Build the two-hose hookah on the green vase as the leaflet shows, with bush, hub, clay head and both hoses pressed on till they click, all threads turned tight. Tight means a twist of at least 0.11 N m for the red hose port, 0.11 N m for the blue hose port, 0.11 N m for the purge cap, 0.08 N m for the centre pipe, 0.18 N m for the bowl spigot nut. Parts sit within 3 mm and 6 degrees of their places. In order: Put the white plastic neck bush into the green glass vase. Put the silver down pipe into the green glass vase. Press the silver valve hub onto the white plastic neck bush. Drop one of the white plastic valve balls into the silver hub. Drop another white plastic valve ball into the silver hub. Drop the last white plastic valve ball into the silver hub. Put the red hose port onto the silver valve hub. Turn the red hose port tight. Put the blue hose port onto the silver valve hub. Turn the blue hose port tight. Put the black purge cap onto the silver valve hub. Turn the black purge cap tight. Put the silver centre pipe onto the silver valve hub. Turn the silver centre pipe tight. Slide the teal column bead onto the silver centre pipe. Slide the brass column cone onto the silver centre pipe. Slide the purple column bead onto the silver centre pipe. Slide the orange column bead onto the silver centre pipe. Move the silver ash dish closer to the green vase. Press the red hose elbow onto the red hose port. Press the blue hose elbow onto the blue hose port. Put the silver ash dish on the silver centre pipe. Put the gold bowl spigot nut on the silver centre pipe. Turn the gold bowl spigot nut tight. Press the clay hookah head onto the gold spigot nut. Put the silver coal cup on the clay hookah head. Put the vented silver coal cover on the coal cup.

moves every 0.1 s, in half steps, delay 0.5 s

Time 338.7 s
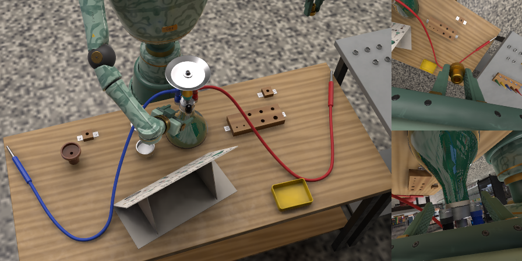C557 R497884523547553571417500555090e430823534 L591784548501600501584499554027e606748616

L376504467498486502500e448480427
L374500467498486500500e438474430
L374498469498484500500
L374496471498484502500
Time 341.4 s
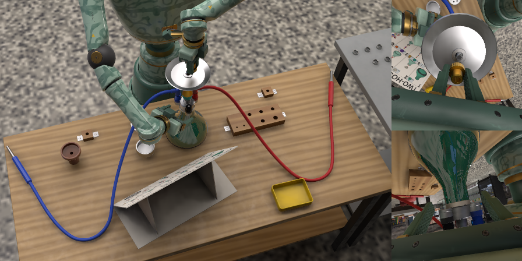C557 R497884522547553570417500556090e430823534 L505827527500600500544500590027e562748565

R518516522507512493500
R523520526507514493500
R523522528507516493500
R521522528509516493500
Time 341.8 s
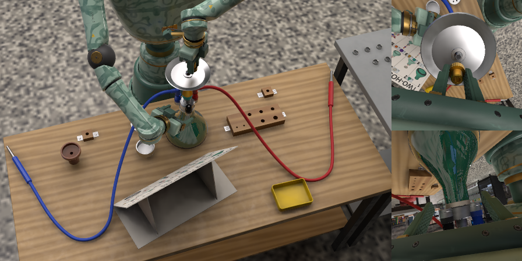C557 R498885523548553570418500557090e430824535 L505827527500600500544500590027e562748565

R516518522507512493500
R514514519505510493500
R507508509
R502502504
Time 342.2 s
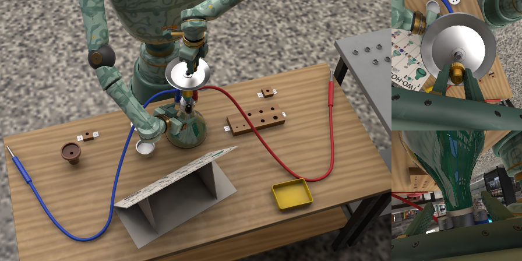C557 R502889528558546568424500565090e429829539 L505827527500600500544500590027e562748565

hold
hold
R500500500500500500494
hold
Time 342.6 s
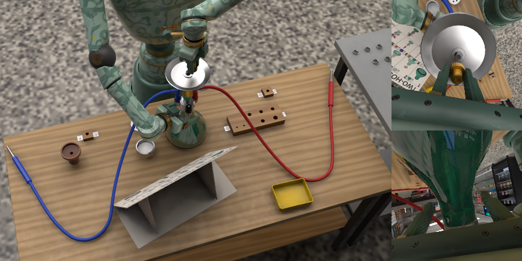C557 R505892532564540565429500570090e429832543 L505827528500600500544500590027e562748565

R500498500500500500494
hold
R498498500500500500494
hold
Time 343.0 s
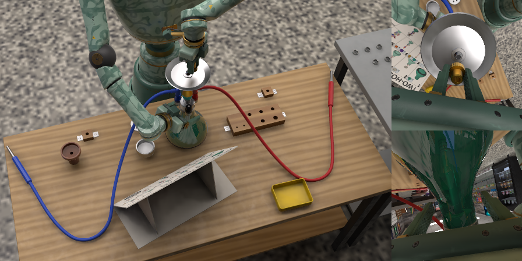C557 R505893532564540565429500570085e429832543 L505827527500600500544500590027e562748565

R500500502500500500494
hold
R500500500500500500494
hold
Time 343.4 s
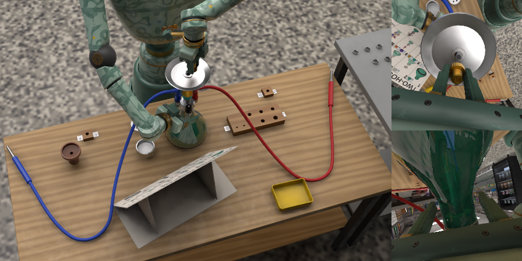C557 R505892532564540565429500570073e429832542 L505827527500600500544500590027e562748565

R500498500500500500494
hold
R500498502500500500494
hold
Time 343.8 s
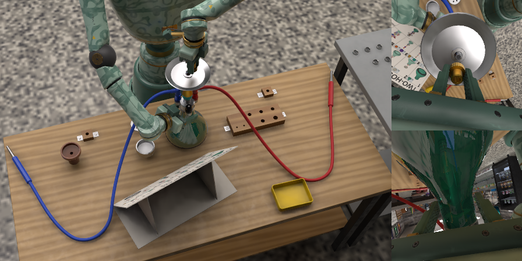C557 R505893532564540565429500570061e429832543 L505827527500600500544500590027e562748565

hold
hold
hold
L489506507498498500500
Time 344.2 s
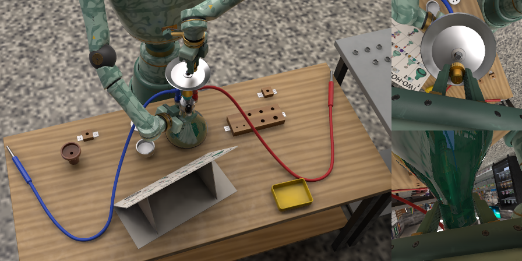C557 R505893532564540565429500570058e429832543 L505827527500600500544500590027e562748565

L479512510
L481514510
L487512507
L492510505
L498510502
L500510502
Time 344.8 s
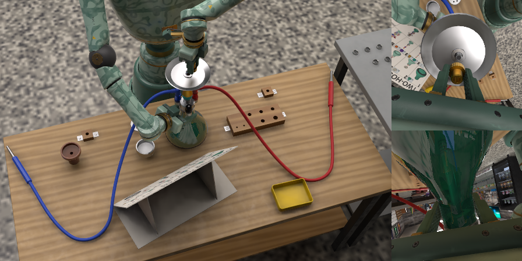C557 R505893532564540565429500570057e429832543 L503829528500600500543500590027e561748564

L500510502
L500508502
L500508502
L500506502
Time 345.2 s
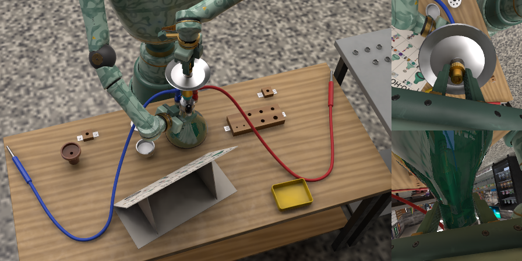C557 R505893532564540565429500570057e429832543 L501831529500600500543500590027e560750563

L500504502
L500506502
hold
hold
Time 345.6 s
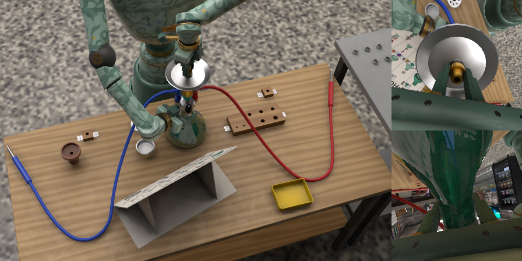C557 R505893532564540565429500570057e429832542 L501834529500600500543500590027e559751563

L500506500500536500500
L500506500502574500500
L500506500502596500500
L500506502502608500500
L500506502502616500500
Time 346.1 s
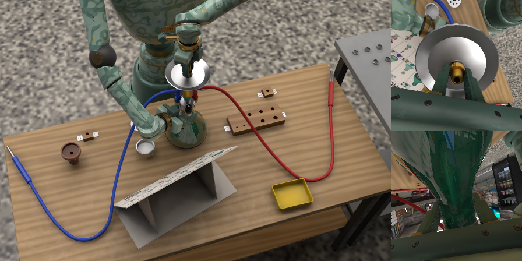C557 R505893532564540565429500570057e429832542 L501834529500600500543500590027e559751563

L500506502502616500500
L498506502502614500500
L500506502502616498500
L500506502502616498500
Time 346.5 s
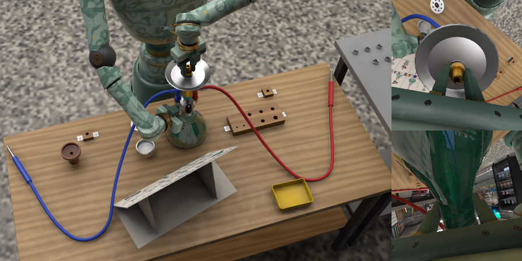C557 R505893532564540565429500570057e429832542 L501834529500600500590501543027e563758562

L500506502502616498500
L500506502502616498500
L500506502502616498500e504550502
L500506502502616500500
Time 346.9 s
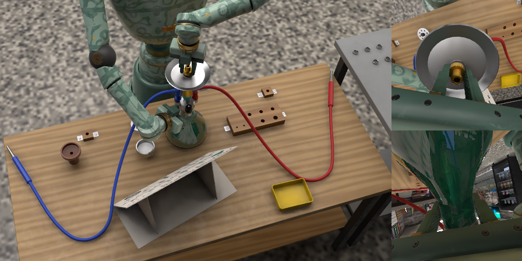C557 R505893532564540565429500570057e429832542 L500834529499600500590500457027e565767561

L500506502502616500500
L500506502502616498500
L500506502502616498500
L500506502502616500500
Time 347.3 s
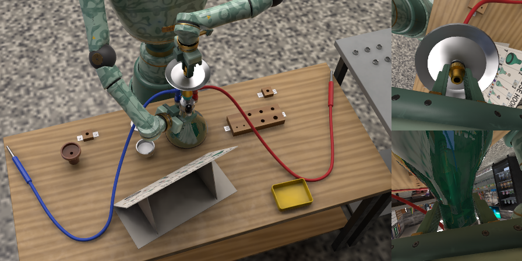C557 R505893532564540565429500570057e429832542 L500834529500600500525500403027e566776561

L500504502502616500500e492548505
L500504502502616500500
L500504502502616500500
L500504500502616500500
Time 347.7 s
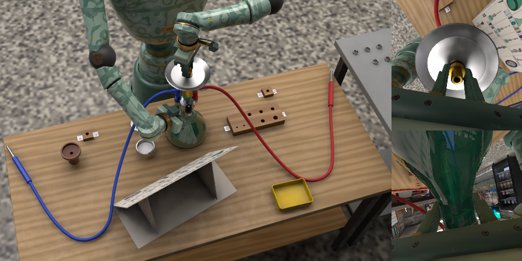C557 R505893532564540565429500570057e429832542 L501834529500600500441500419027e565784562

L500502500502616498500e485544506
L500502500500616498500
L498502500500612500500e490524505
L500502500502602500500e498504502
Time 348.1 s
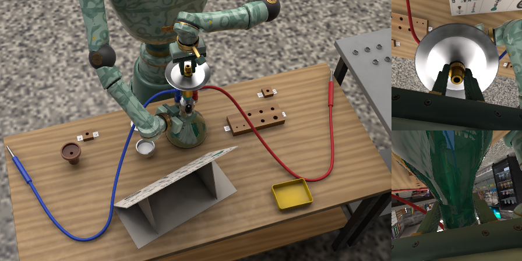C557 R505893532564540565429500570057e429832542 L501834530500600500400500495027e564792563

L500502500502586500500
L498502500500550500500
L498502500500518500500
hold
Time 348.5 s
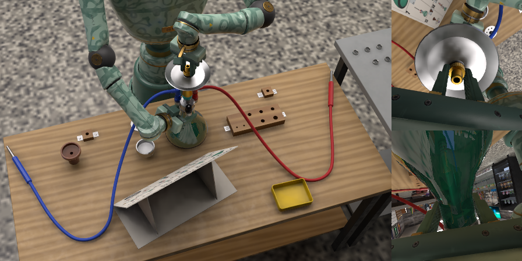C557 R505893532564540565429500570057e429832542 L501834530500600500432500573027e562800564

hold
L498502500500500500510
L498502500500500500509
L498500500500494500500
